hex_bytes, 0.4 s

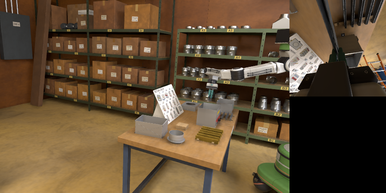R 617 411 1878, -16 94 -30, 88 0 -47, 9. Base. Camera 604, 1 22 97, 100 -4 0

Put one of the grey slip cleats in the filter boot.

3C97308C7800800800FF4800800800
